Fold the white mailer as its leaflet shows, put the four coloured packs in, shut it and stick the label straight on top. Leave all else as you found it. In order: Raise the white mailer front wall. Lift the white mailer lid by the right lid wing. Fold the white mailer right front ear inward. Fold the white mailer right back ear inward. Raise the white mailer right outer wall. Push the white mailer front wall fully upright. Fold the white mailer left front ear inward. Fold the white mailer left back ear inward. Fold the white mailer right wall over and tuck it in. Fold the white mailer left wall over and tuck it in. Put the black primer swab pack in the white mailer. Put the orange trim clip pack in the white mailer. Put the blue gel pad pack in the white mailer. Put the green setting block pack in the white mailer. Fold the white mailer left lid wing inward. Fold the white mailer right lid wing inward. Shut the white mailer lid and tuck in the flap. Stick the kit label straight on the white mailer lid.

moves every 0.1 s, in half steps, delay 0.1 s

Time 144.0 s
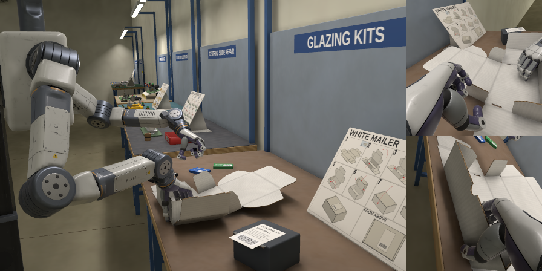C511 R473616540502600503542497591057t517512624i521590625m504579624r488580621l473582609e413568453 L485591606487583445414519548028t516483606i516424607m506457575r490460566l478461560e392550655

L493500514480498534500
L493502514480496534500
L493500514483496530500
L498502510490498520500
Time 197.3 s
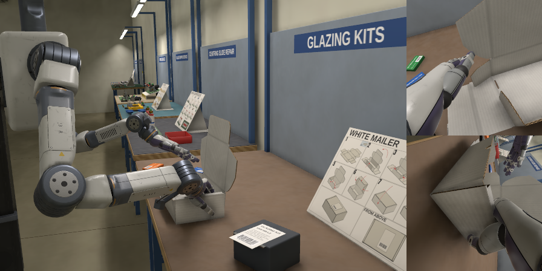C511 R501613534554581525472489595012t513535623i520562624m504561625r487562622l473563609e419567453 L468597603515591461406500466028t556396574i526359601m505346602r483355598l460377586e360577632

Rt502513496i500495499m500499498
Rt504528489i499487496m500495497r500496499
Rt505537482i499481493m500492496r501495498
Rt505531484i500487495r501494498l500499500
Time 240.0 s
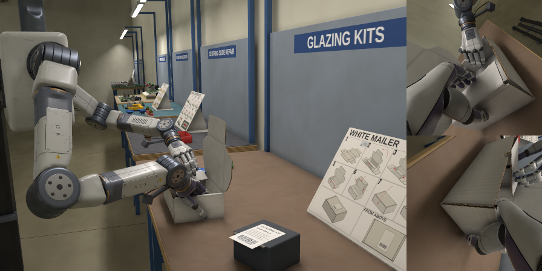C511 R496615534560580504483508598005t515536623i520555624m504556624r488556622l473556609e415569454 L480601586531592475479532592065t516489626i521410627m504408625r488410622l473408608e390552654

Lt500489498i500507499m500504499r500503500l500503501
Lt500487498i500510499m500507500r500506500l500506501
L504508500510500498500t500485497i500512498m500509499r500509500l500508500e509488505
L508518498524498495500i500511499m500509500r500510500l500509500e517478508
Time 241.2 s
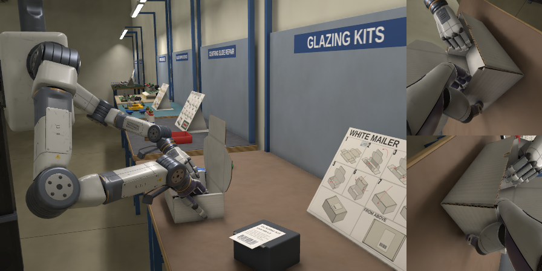C511 R496615534560580504483508598005t515536623i520555624m504556624r488556622l473556609e415569454 L483609589549587506476506597024t515469622i521431625m504430624r488431622l472429609e392549656

L502518508509496487500t502488497i500509498m500504499r500503500l500503500
R502510499498500501500 L502516508509496491500t502487496i499511498m500504499r500504500l500504500
L503514507506498495500t503486496i499512497m500505499
L505512506i499512497m500505499
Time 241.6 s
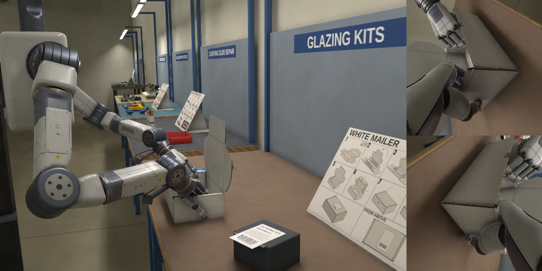C511 R496615534560580504483508598005t515536623i520555624m504556624r488556622l473556609e415569454 L483610590556582512474503597017t514465622i521433625m504433624r488435622l472433609e388552655

Lt504485495i500512497m500505499r500502500l500501500
Lt505484495i500513497m500506499l500502500
Lt505483494i500514497m500506498
Lt505482493i499514496m500507497r500504498
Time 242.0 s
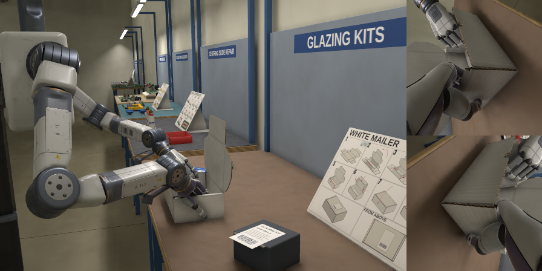C511 R496615534560580504483508598005t516536623i520555624m504556624r488556622l473556609e415569454 L483610590557581512475503597015t514464622i521434624m504435625r488437622l472435609e388553655

Lt506480493i499515496r500505498l500502500
L504510505t506479492i499516495m500508497
hold
Lt507477491i499516495
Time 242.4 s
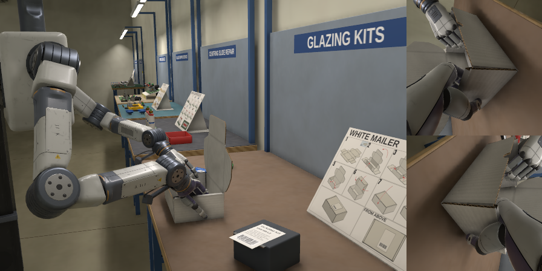C511 R496615534560580504483508598005t516536623i520555624m504556624r488556622l473556609e415569454 L483610590557581513475503597013t514464622i521436625m504436624r487438621l472438609e388553655

Lt507476490i499517494m501508497
Lt507475489i499518494m501509497l500501500
hold
Lt508474488i499518494
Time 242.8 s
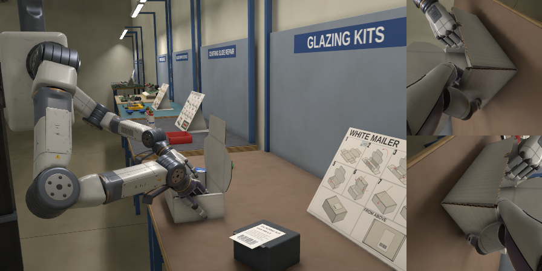C511 R496615534560580504483508598005t516536623i520555624m504556624r488556622l473556609e415569454 L483610590557581513475503597012t514463622i521436625m504437624r487438621l472438609e388553655

Lt508473487i499518493m500509496r501504499
hold
hold
hold
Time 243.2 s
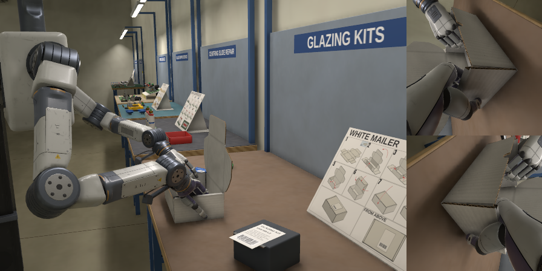C511 R496615534560580504483508598005t516536623i520555624m504556624r488556622l473556609e415569454 L483610591557581513475503597011t514463622i521437625m504437624r488438621l472439609e388553655

Lt507477490i500516495
Lt503490497i500507498m500504499r500502499
Lt500501500i500499500m500499500r500499500l500499500
Lt500503500i499497500m500497500r500497500l500497500
Lt500503500i499497500m500496500r500496500l500496500
hold
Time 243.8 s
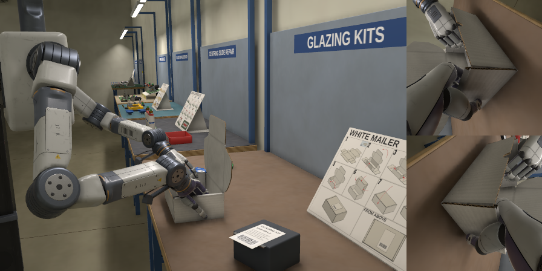C511 R496615534560580504483508598005t516536623i520555624m504556624r488556622l473556609e415569454 L483610590557581513475503597016t514465622i521434625m504435624r488437621l472438609e388553655

Lm500499500
Rt501517494i501495498m500499500r500499500 L509506505497500499500
L517510508493502499500
L522512509490502498500
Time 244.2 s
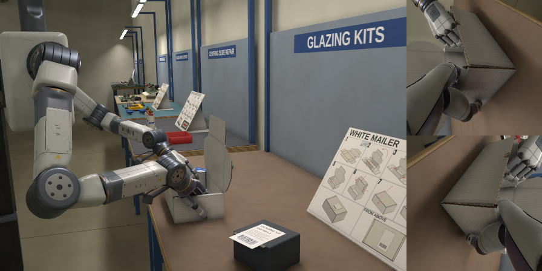C511 R496615534560580504483508598005t516536623i520556624m504556624r488556622l473556609e415569454 L484611591557581512475503597020t514467622i520432625m504432625r488434621l472435609e388553655

L523512511488502497500
L518508509i501502499
Lm500501499
Li500502499m500502499r500501500
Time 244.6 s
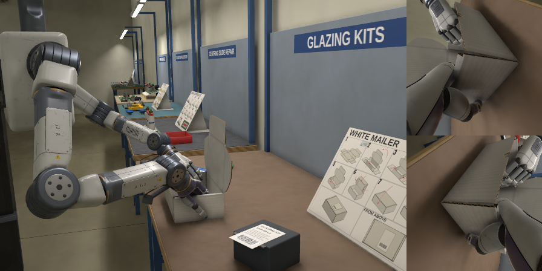C511 R497615534560580504483508598005t516536623i521556624m504557624r488556622l473556609e415569454 L487613592558581506476511597020t514467622i520431625m504432625r488433621l472435609e391550656

Lt501503502i500499500m500499500r499500500l501504500
Lt501502502i500498501m500498501l501506500
Lt501501502i500498501
Lt500498501l500500499
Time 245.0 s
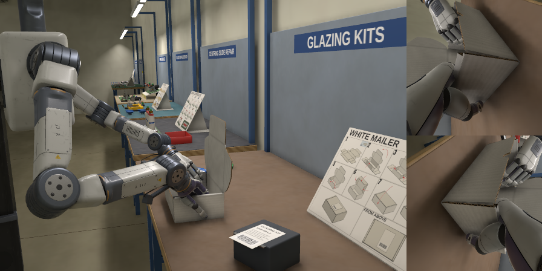C511 R497615534560580504483508598005t516536623i521556624m504557624r488556622l473556609e415569455 L488613592559581505476511597024t515469624i521430625m504431625r487433622l472437610e391550656

Lt500496500i500499500r501500500
Lt500495500
Lt500495500
hold
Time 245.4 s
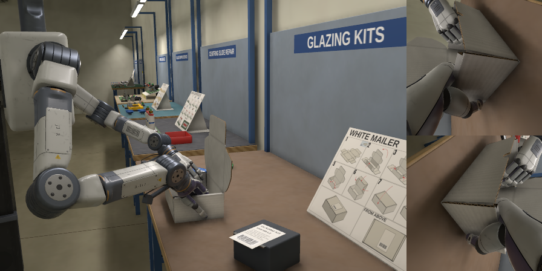C511 R497615534560580504483508598005t516536623i521556624m504557624r488556622l473556609e415569455 L488613592559581506476510597021t515465624i521428625m504430625r488432622l472435609e391550656

Lt501491497i500506499m500503499r500502500l500498500
Lt503477490i500514497m501507498r500504499
Lt505466481i499520494m501511496r500506498
Li499518494r500507498l500502500
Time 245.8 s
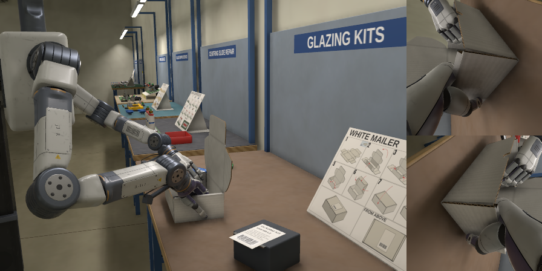C511 R497615534560580504483508598005t516536623i521556624m504557624r488556622l473556609e415569455 L488613593558581506476510597014t515461623i521432625m504432625r488433622l473433609e391550656

Lt505469483i499517495m500510497l500504500
hold
Lm500508498l500504499
Li499514495l500503499
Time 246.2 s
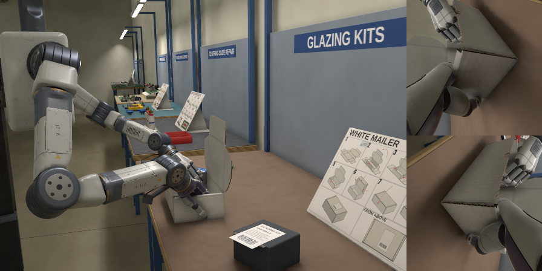C511 R497615534560580504483508598005t516536623i521556624m504557624r488556622l473556609e415569454 L488613593558581507476509597009t515459623i521436625m504435624r488435621l472435609e391550656

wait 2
L502502499496500497500
L502506499
L502508499494498496500e500500500
L504510498
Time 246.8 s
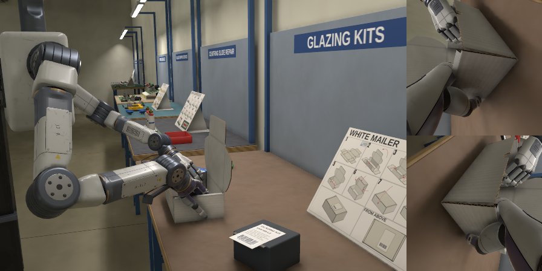C511 R497615534560580504483508598005t516536623i521556624m504557624r488556622l473556609e415569454 L488613593559581506476510597009t515460623i520436624m504435624r487435621l472435609e391550656

L504514498496500495500i500512495l501503500
L504516498i500512496m500506497
L502516499r501505499
Ri500495499m500497499r500498499
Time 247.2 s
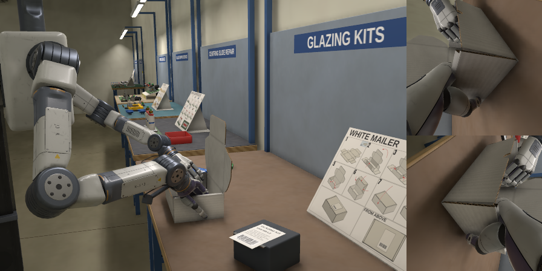C511 R496615534561580504483508598005t516536623i521556624m504557624r488556622l473556609e415569455 L488614592559580505475513596009t514460623i521437624m504436624r487435621l473434609e392549656

hold
Lr500506498l500504499
hold
hold
L500520500485502492500t507469483m500505498e482518495
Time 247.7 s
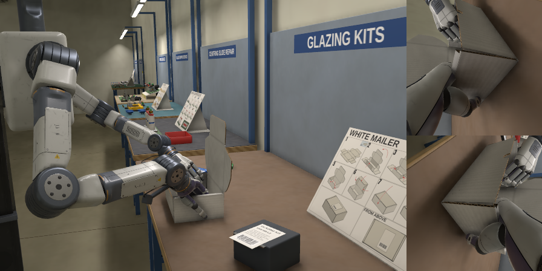C511 R496615534560580504483508598005t516536623i521556624m504556624r487556622l473556609e415569455 L488614593559580505475512596008t514459623i521437624m504436624r488435621l472434609e392549656

L500522500474502488500i500510496e461546483
L500526504479500488500t506467482i499512495m500506498r500504499l500501500
R505512502 L498530505485498496500
L495538504478496506500i499510496
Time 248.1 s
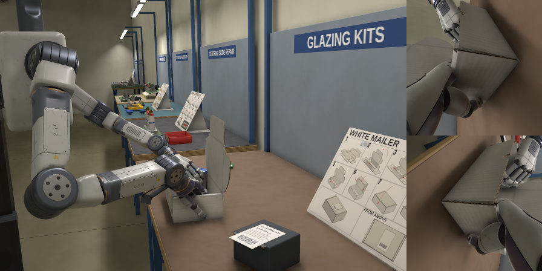C511 R495615534560580504483508598005t516536623i521556624m504556625r487556622l473556609e415569455 L489613592566575499479519596009t517463624i521440623m504438623r488436621l473435609e390550656

L491544500474494510500
L483546497
L482546495m500504498
Ll499503500
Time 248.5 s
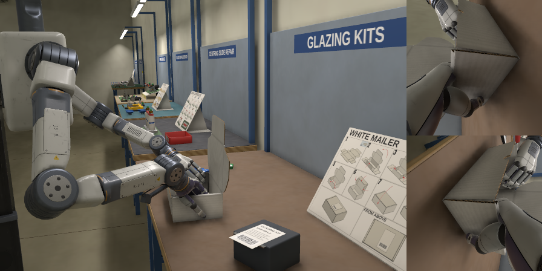C511 R496615535560580503484508598005t516537623i521557625m504557625r487556622l473556609e415569455 L491612594568573500480519596007t520461623i521441623m504438623r488436621l474433609e390552655

Rt499515494i500494498m500497498
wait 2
Lt499471486i500507498m500502499l499502500
Lt498478491i500503499m500501500r500502500
Lt497484493i499500500m500499500
Lt497487495i500498500m500498500r500501500
Lt497489497i500498501m500498501l499502499
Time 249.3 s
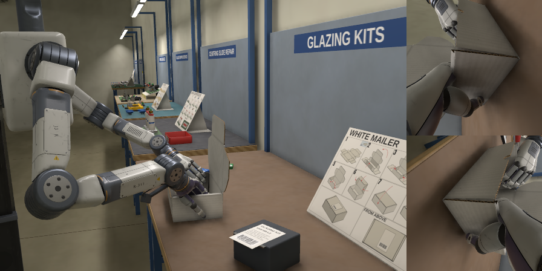C511 R496615535560580503484508598005t516537623i521557625m504557624r487556622l473556609e415569456 L491612594568573500480519596009t520462623i521440623m504437624r488435622l474433610e390552655

Lt497491497i500498501m500498501
L479546492i500498501
L480546494t499492497i500498500l500501500
Lt500492498m500499500
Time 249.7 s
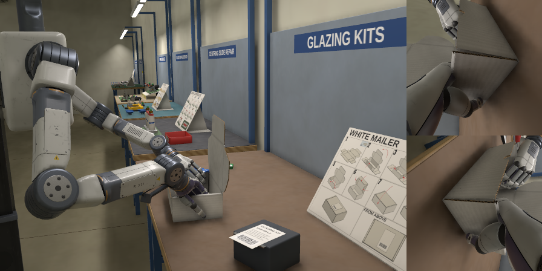C511 R496615535560580503484508598005t516537623i521557624m504557624r487556622l473556609e415569455 L491613593566575498479520596013t516463624i521437624m504434624r487434622l472433609e389552655

Lt500493498
Li500499500l500501500
hold
Rt498515494i500493498 Lt500493498
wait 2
L484534494486498509500t501490497i500501500
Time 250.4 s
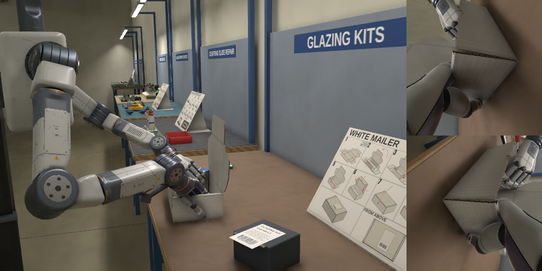C511 R496615535560580503484508598005t516537623i521557625m504557624r487556622l473556609e415569455 L491613593566575498479521596015t515464624i521435624m504434624r487434622l472432609e389552654

L487528495492500511500t502480492i500507498m500503499r500503499l501502500
L493518494495500509500t503477491i500509498m500505499r500504499
L496508495498502505500t504479492i500506499m500504499
L502500495504506503500t504487495i500502500m500501500r500503499l500501500e510488502
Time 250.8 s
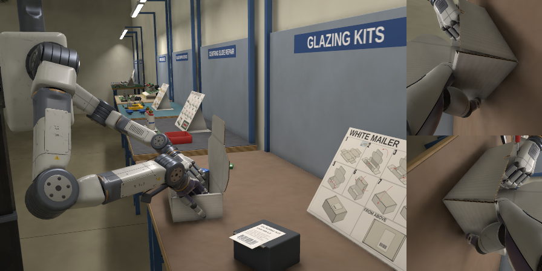C511 R496615535560580503484508598005t516537623i521556624m504556624r487555622l473556609e414569455 L490614594560580500478517596007t513460623i521440623m504437624r487435622l472433609e392549655

L505492496509510500500t502506502i500493503m500502502r501500500
Li500493502
L500498496500504500500m500500501
Lt502486495i500507498m500501498r500501500l500501500
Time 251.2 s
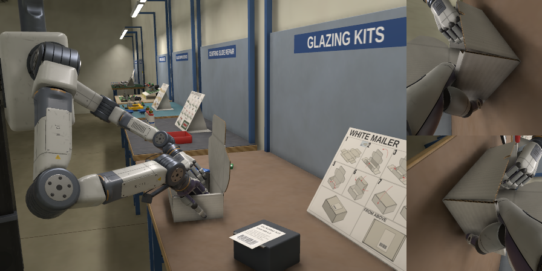C511 R496615535560580504483508598005t516536623i521556624m504556624r487555621l473556609e415569455 L490613593559581501481513597015t515465625i521434625m504437626r488435622l472433609e396545656

Lt504472488i500515495m500506496r500503499l500502500
L503502501t505463480i499520492m501510495r500505498l500503499
L503500496500500500500t504468482i499514494m501509496
Lt504469483r500504499l500503500
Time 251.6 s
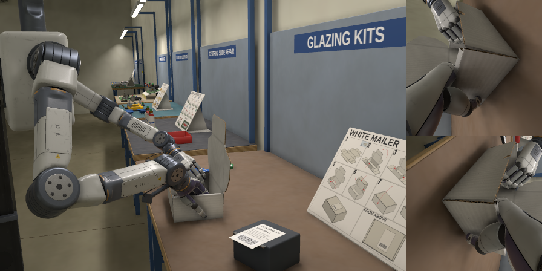C511 R496615535560580504483508598005t516536623i521556624m504556624r487555621l473556609e415569455 L490613594559581501481512597004t515459623i521441623m504439624r488437621l472435609e395545656

Lm500508497l500502500
hold
Ll501503499
Rt497516493i499493497 Lr500504499
hold
L503502496497500499500
L500506496492500497500
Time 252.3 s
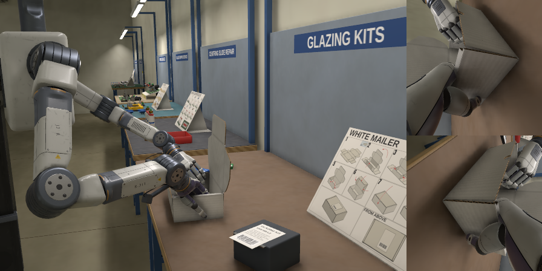C511 R496615535560580504483508598005t515536623i520556624m504556624r487555621l473556609e415569455 L490613594559581501481512598004t515459623i520441623m504439624r488437621l473435609e396545656

L497510495487498495500
Rm501498500r500500501 L496514495485498496500
L493518494485498496500i500512496m500506498r501505498l500502500
L491524495488500494500
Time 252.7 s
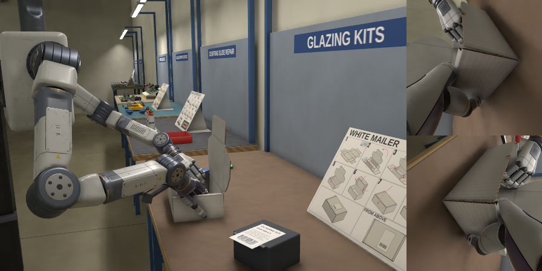C511 R496615535560580503483508598005t515536623i520556624m504556624r487555622l473556609e415569455 L490613593560580496480520596004t514460623i520443623m504440624r488437621l472434609e392549655

Rt498516494m500498499r500498499 L489526496491502495500i500510496
L487530495494502496500t507467482i499512495m500507497r500504499
L484534494494502496500t507467482
L482538495494504496500l500504499
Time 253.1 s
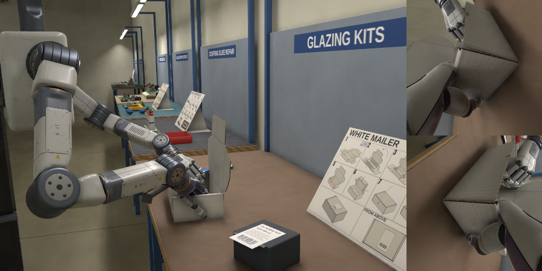C511 R496615535560580503483508598005t515536623i520556624m504556624r487555622l473556609e415569455 L490613593561579493479525594004t512460623i520443623m504439624r488436622l472432610e389553654

L481540493496504495500
L483538492497504495500r500506498l501504499
hold
hold
